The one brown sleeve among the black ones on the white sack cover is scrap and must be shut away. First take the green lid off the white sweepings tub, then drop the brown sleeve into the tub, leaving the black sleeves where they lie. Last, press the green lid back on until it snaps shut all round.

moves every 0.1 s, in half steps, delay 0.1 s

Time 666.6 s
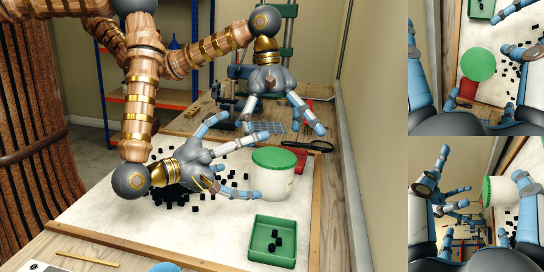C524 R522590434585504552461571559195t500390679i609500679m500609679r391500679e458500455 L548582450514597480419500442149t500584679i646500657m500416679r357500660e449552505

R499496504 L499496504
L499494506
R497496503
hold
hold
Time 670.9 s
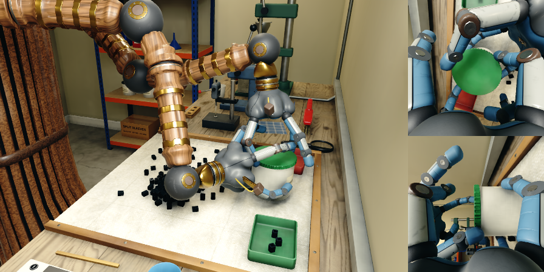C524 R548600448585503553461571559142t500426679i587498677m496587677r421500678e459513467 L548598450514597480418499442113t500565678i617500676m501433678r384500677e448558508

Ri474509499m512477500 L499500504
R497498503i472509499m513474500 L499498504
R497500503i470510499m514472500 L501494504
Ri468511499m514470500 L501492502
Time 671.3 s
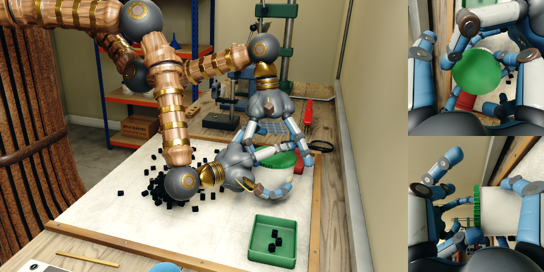C524 R548600448585503553461571559140t500425679i585496677m496585677r425500678e459513467 L548598450514597480418499442113t500566678i616500677m501433678r385500677e448558508

R498500501i467513498m515470499 L500488502
R498502501i466514498m516469498 L497486503
R495504503i466514497m517469498 L497484503
R497504503i466516497m518469498 L500484502
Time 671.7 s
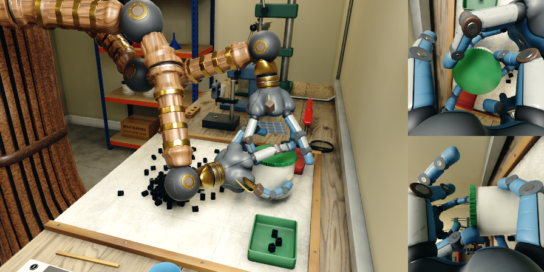C524 R548600448585503553461571559136t500425679i581492678m493581678r425500678e459513467 L549596450514597480418500442113t500566679i616500677m500434678r385500677e448557508

R497504503i467519496m518469497 L500482502
R497506503i467522496m521470496 L498480501
R497508503i468525495m523470496 L498480501
R497510503i470527495m526470496 L498478501t500458486i499500500m501560476
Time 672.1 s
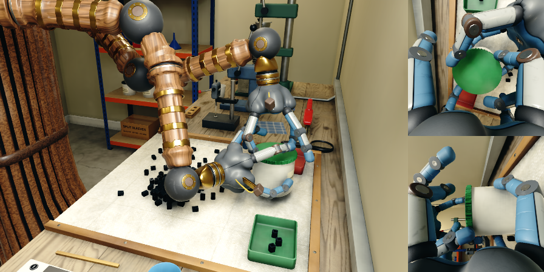C524 R548600448585503553461571559132t500425679i575487678m488576678r425500678e459514467 L549594450514597480418500442113t500566679i616500677m499434678r385500677e448556508

Ri470528495m527469496 L497484503
Ri469528494m528468495
R498498501i469529494m529467494
Ri468530494m530466494
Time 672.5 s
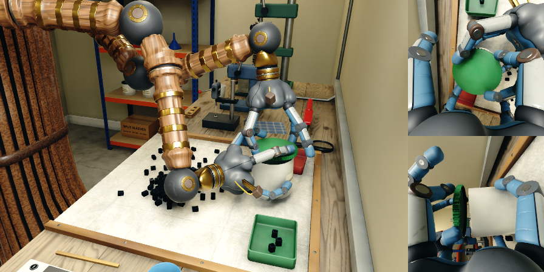C524 R548602449585504552461571559134t500425679i577490678m491579679r425500678e459514467 L549592450514597480419500442113t500566679i615500677m500434678r385500677e448556507

Ri467530493m530464493
Ri465530493m530463492
Ri464531493m531462492
Ri462531492m531460491
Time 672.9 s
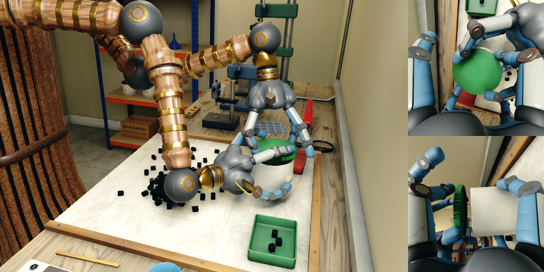C524 R548602448585504552461571559136t500425679i579493678m493581679r425500678e459514467 L549592450514597480419500442113t500566679i615500677m500434678r385500677e448556507

Ri462532492m532459491
Ri461533491m533458490
Ri460534491m533457489
Ri459534491m534456489
Ri486517500m517483500
Ri515500499m500513500
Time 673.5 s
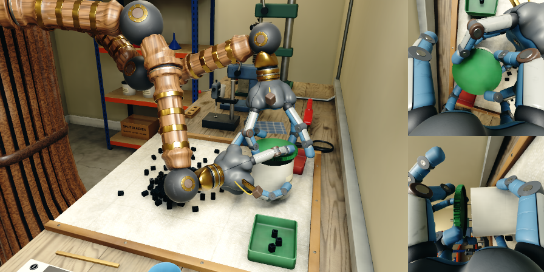C524 R548602448585504552461571559135t500425679i579493678m493580678r425500678e459514467 L549592450514597480419500442113t500566679i615500677m500434678r385500677e448556507

Ri519500497m500517498
Ri522498496m499520497
Ri515499497m500516497
Ri504503501m503506500
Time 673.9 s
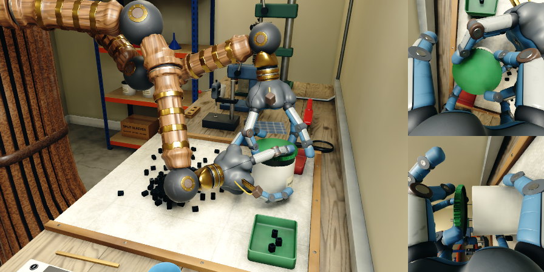C524 R547602448585504552461571559150t500425679i597493676m493595678r425500678e459514467 L549592450514597480419500442113t500566679i615500677m500434678r385500677e448556507

Ri500505503m505502502 Lm502559476
Ri499506503m505501502
Ri502504501m504503501
Ri504502500m502505500 Lm499559476
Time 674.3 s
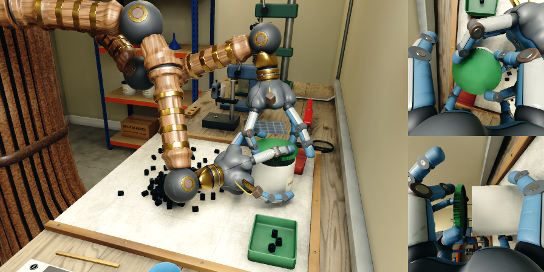C524 R548602448585504552461571559158t500425679i603498678m498603678r425500678e459514467 L549592450514597480419500442113t500566679i615500677m503434678r385500677e448556507

Ri505501500m501506499
Ri505501500m501506499
Ri506501499m501506499
R494494499i506500499m500505499
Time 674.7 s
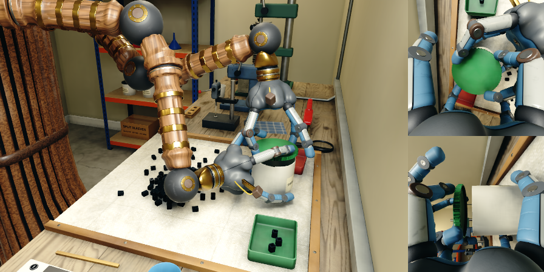C524 R548602448585504552461571559165t500425679i609500678m500610677r425500678e459514467 L549592450514597480419500442113t500566679i615500677m502434678r385500677e448556507

R478478489
R458460478500502502500m500501500
R443444470500506508500
R436436466502510517500
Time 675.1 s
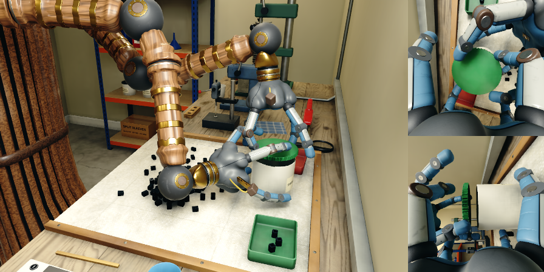C524 R541596445586505551461570560170t500425679i615500677m500614677r425500678e459506468 L549592450514597480419500442113t500566679i615500677m502434678r385500677e448556507

R441436470503514523500 L497498503
R452444476503516530500 L498496508m498559476
R459452482503518531500 L503490521
R463458489503518531500e485430554 L507484539
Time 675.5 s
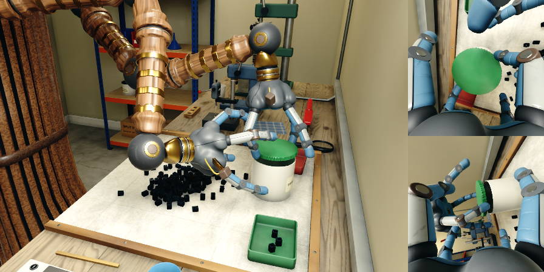C524 R531586438589518542456562565170t500425679i615500677m500614677r425500678e458490472 L548592450514597480419500442113t500566679i615500677m502434678r385500677e448556507

R467468498503518531500e485452574 L509480556
R476476507503520531500e481464580 L513478569
R482486516503520531500e479472590 L516480574
R485492521503520531500e476480591 L516482572
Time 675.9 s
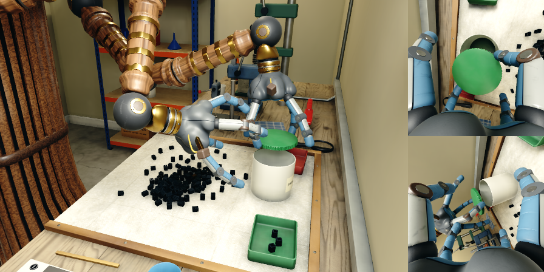C524 R523579437587540529453548574170t500425679i615500677m500614677r424500678e453475491 L551587462514597480419500442113t500566679i615500677m500434678r385500677e451559511

R486494523501520531500e473484588 L516484570
R484494523501520531500e470488585 L516486570
R484494523503520531500e469490581 L516486570
R487494522503520531500e470496575 L516486570
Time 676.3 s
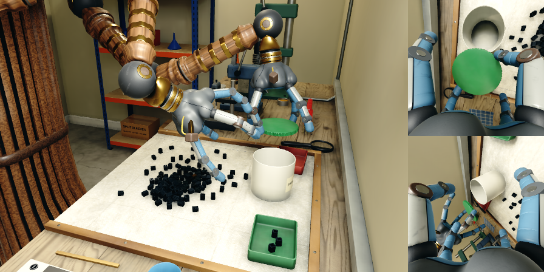C524 R520579440580557519454537581170t500425679i615500677m500614677r425500678e448472506 L555585476514597480419500442113t500566679i615500677m500434678r385500677e453561515

R487494522501520531500e469498569 L518488570
R487494522501520531500e471502563 L517490568m501559476
R487494520501520531500e475510554 L517488568
R485496521501520531500e476512550 L515486567
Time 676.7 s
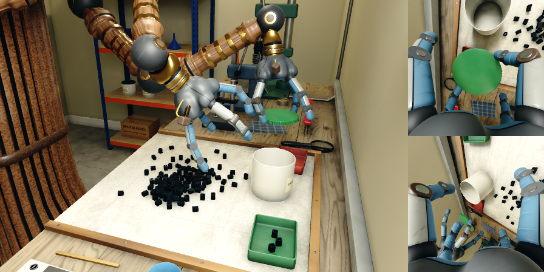C524 R517579445565576509460523589170t500425679i615500677m500614677r425500678e440470524 L560582493514597480419500442113t500566679i615500677m500434678r385500677e458562521

R484500523503520530500e479516544 L515488565
R481504526503520530500e484530541 L514488561
R474510533501520531500e484536543 L512490546
R468518540501518531500e483526537 L507494532
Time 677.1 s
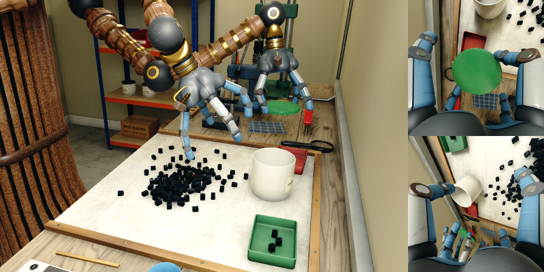C524 R513580450547589502470513595170t500425679i615500677m500614677r425500678e435475534 L564580506514597480419499442113t500566679i615500677m501434678r385500677e462562526

R464526547503518531500 L501496515
R460530548503520531500
R459532550503520530500
R460536548505520530500
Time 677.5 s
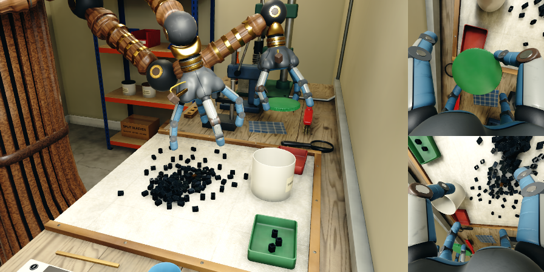C524 R506585459527596499481507598170t500425679i615500677m500614677r425500678e431477540 L564580509514597480419499442113t500566679i615500677m501434678r385500677e463562527

R465552545505518532500
R470566538503516530500 L498498500
R483570521502512519500
R493560504502508511500
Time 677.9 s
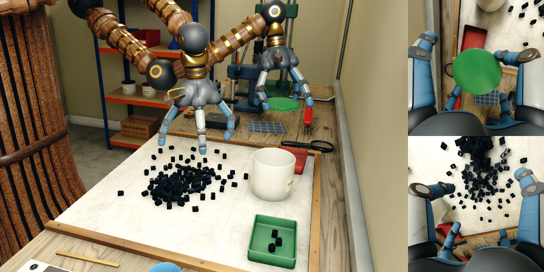C524 R498596469505600499494501600170t500425679i615500677m500614677r425500678e431484543 L564580510514597480419500442113t500566679i615500677m501434678r385500677e463562527

R494534499
R496508499502500500500
hold
hold
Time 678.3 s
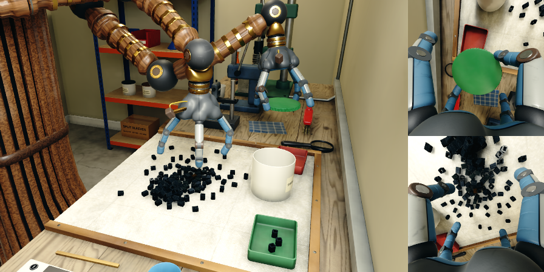C524 R497605470500600500498500600170t500425679i615500677m500614677r425500678e433490542 L565580509514597480419500442113t500566679i615500677m501434678r385500677e463562527

hold
hold
R497500495 L497498497
L497496495
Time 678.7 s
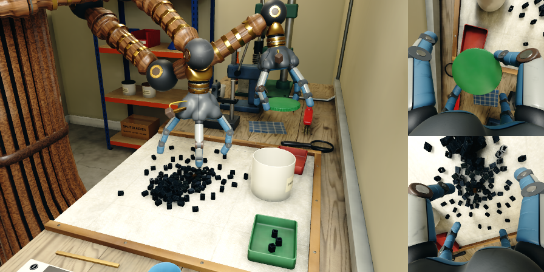C524 R497605470500600500497500600170t500425679i615500677m500614677r425500678e433490541 L565580509514597480419500442113t500566679i615500677m501434678r385500677e463562527

hold
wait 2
Rr499500501
Rt500494502i506500497r487500501
Rt500482503i517500492m500498501r464500498
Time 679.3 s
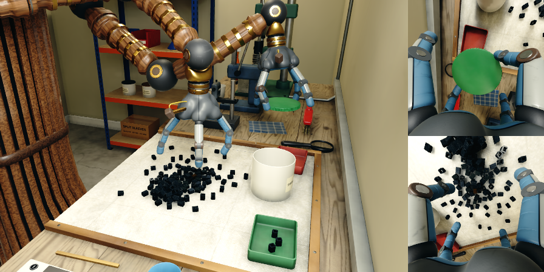C524 R497605470500600500497500600171t500424679i615500676m500614677r422500679e433490541 L565579509514597480419500442113t500566679i615500677m501434678r385500677e463562527

Rt500472501i519500490m500496502r450500491
Rt500474499i522500486m500496502r452500485
Rt500482497i516500489r467500484 L496498499
Rt500492498i512500491r482500489
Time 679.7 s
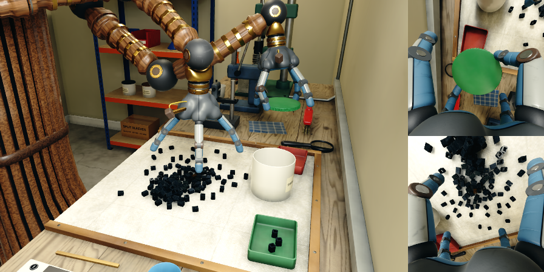C524 R497605470500600500497500600195t500395680i637500665m500611678r371500670e433490541 L565579509514597480419500442113t500566679i615500677m501434678r385500677e463562527

Ri506500495m500499500r488500491
Rr492500494
Rt500501499m500497499
Rt500520505m500480505
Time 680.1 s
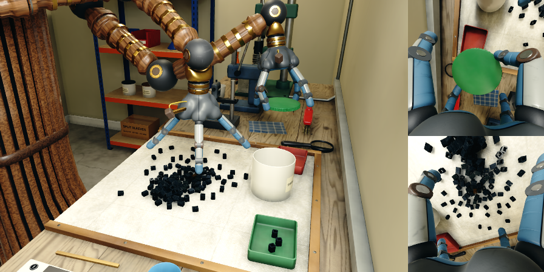C524 R497605470500600500497500600195t500391679i643500660m500609679r354500658e433490541 L564580509514597480419500442113t500566679i615500677m501434678r385500677e463562527

Rt500536509m500477506
Rt500536507m500477505
Rt500537503m500477503
Rt500537499m500477502
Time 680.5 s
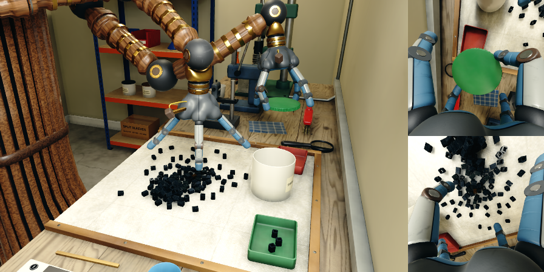C524 R497605470500600500497500600132t500431687i643500660m500582684r355500659e433490541 L564580509514597480419500442113t500566679i615500677m501434678r385500677e463562527

Rt500536495m500477500
Rt500534492m500477499
Rm500479498
Rm500482498
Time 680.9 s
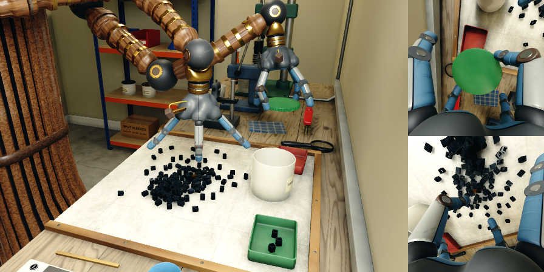C524 R497605470500600500497500600061t500474680i643500660m500555684r355500659e433490541 L564580509514597480419500442113t500566679i615500677m501434678r385500677e463562527

Rm500483498
Rm500484498
Rm500485498
R497500497500498500500m500488496
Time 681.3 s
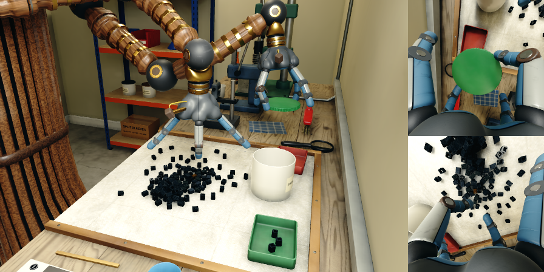C524 R497605470500600500497500600038t500477679i643500660m500535682r355500659e433490541 L564580509514597480419500442113t500566679i615500677m501434678r385500677e463562527

R495504495504492501500m500487497
R494510490508486500500t500504498i502500498m500489495r499500499
R491514486512482501500t500511494i499500500m500481491r502500502
R490518483514478503500t500501500i503500497m500497499r498500498
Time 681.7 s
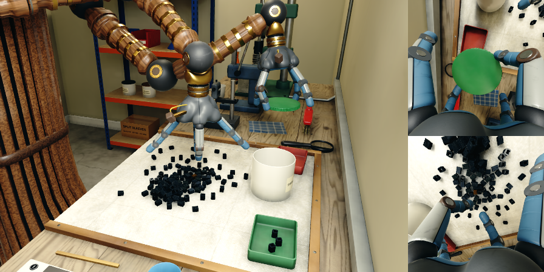C524 R496607468499600505488495599019t500482677i642500662m500520676r356500660e436490537 L564580509514597480419500442113t500566679i615500677m501434678r385500677e463562527

R490524483514474503500t500496502i505500496m500503502
R491532486512476501500i503500497m500507505
R492538490508486500500i505500496r497500497
R495538495504494501500m500501501
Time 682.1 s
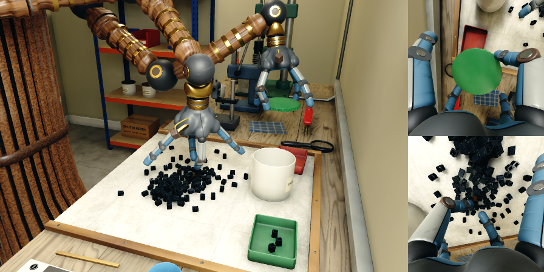C524 R494613466496599512473487595024t500478679i643500660m500522678r356500660e441491531 L565580509514597480419500442113t500566679i615500677m501434678r385500677e463562527

R497528497
R496518499
R498510500r496500496
R499504498
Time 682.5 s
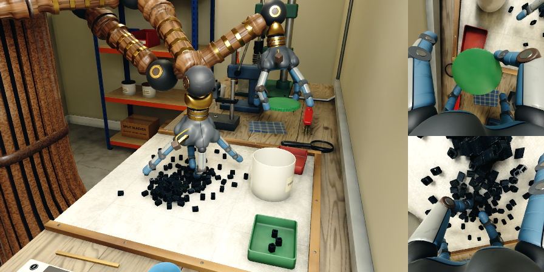C524 R494619465495599513472486595024t500479678i646500658m500523679r357500660e443496529 L564580509514597480419500442113t500566679i615500677m501434678r385500677e463562527

R497502493
R498502489t500498501
R503500488
R509500488t500497502
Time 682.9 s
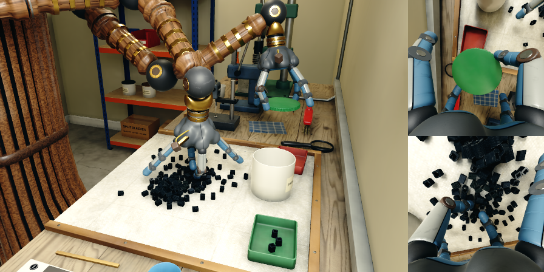C524 R494619464496599513472486595023t500479678i646500658m500523679r357500660e444496527 L564580509514597480419500442113t500566679i615500677m501434678r385500677e463562527

R511500488t500496502
R510500492
R505494495t500496502
R498490500t500496502
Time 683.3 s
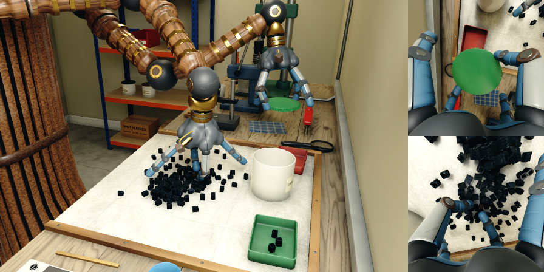C524 R497619462496599513472486595026t500477679i646500658m500523679r357500660e445497526 L564580509514597480419500442113t500566679i615500677m501434678r385500677e463562527

R489490510
R481494518497500497500t500501499
R481502518483500494500t500502499
R486508517473500492500
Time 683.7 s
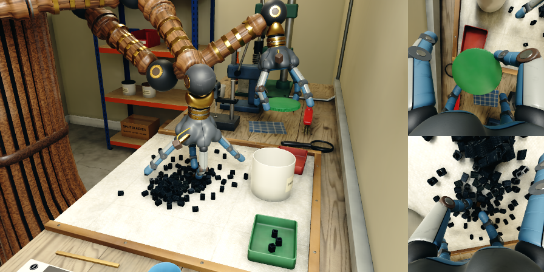C524 R494618465498600508472492595027t500476679i646500658m500522679r357500660e441496532 L564580509514597480419500442113t500566679i615500677m501434678r385500677e463562527

R493506511481500495500
hold
R499500498
hold
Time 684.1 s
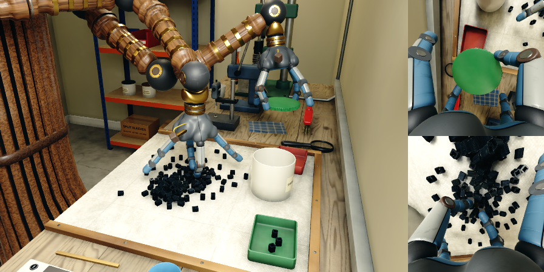C524 R494619466500600499472500596026t500477679i646500658m500522679r357500660e437498538 L564579509514597480419500442113t500566679i615500677m501434678r385500677e463562527

R496500499
R496504499
R496510501
R496510499
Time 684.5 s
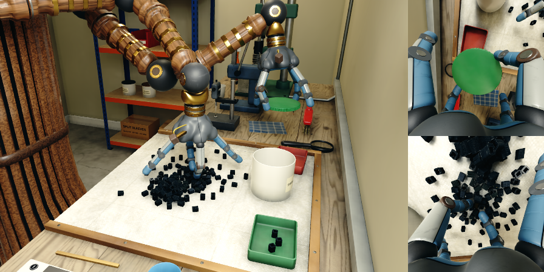C524 R494620466500600500471500596026t500477679i646500658m500522679r357500660e437498538 L564579509514597480419500442113t500566679i615500677m501434678r385500677e463562527

R498510500
R499510498
R498508500
hold
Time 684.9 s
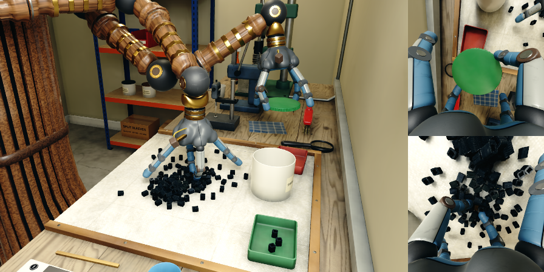C524 R494623466499600500471500596026t500477679i646500658m500522679r357500660e437500538 L564580509514597480419500442113t500566679i615500677m501434678r385500677e463562527

hold
R497498497t500501500m500499500r497500498
R495500495500508498500t500502499m500498499
R496500491500516498500t500505498i497500503m500494497r501500500
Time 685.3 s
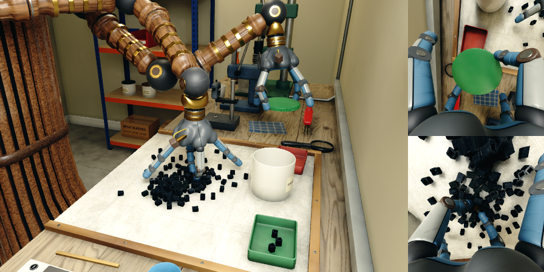C524 R493623466500600500474500596024t500478679i646500658m500522679r355500659e437500538 L564580509514597480419500442113t500566679i615500677m501434678r385500677e463562527

R496500493500518500500t500501500i500500499m500499500r499500499
R497498495500518500500t500503499i498500501m500496498r502500502
R497498497500518500500t500502499i495500504m500497499r506500505
R499498498500518500500t500501501i502500498m500500501r499500499
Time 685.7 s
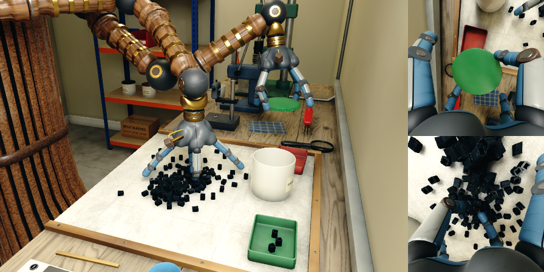C524 R493623465500600500486500599018t500481678i644500659m500519677r356500659e438500537 L564580509514597480419500442113t500566679i615500677m501434678r385500677e463562527

Rt500500501i502500499m500500501r498500498
Rt500502499i497500503m500498499r502500502
Rt500501500i502500499m500499500r498500498
Rt500499500m500501501r498500498
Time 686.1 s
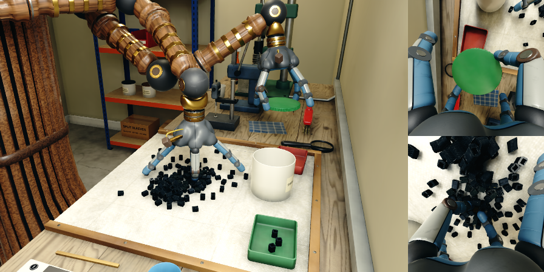C524 R493623465500600500492500600014t500483678i643500661m500517677r358500661e438500537 L564580509514597480419500442113t500566679i615500677m501434678r385500677e463562527

hold
Rt500499501
hold
Lt500458485m499559477
hold
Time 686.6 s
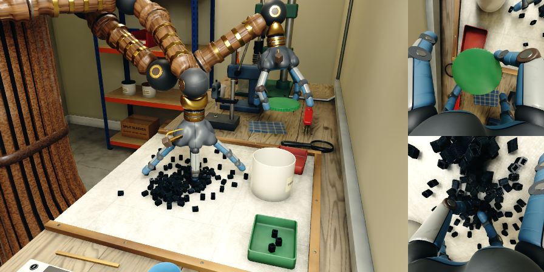C524 R493623465500600500492500600018t500481679i646500658m500518679r354500657e438500537 L564580509514597480419500442113t500566679i615500677m501434678r385500677e463562527

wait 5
Rt500500499
hold
hold
Lm501559477
hold
R496498499
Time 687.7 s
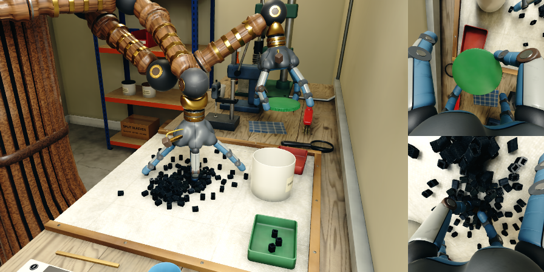C524 R493623465500600500492500600018t500481678i646500658m500518679r354500657e438500537 L564580509514597480419500442113t500566679i615500677m500434678r385500677e463562527

R496494499
R498488500
R498480500
R498474500
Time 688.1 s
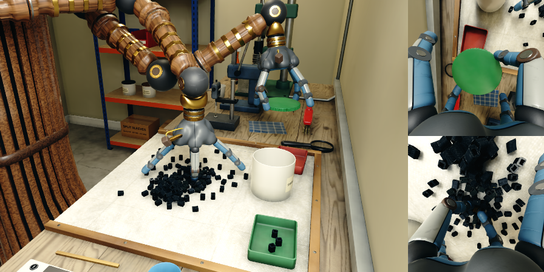C524 R493622465500600500492500600018t500481678i646500658m500519679r354500657e438499538 L564580509514597480419500442113t500566679i615500677m501434678r385500677e463562527

R498468500
R496464499
R496466499
R498472500
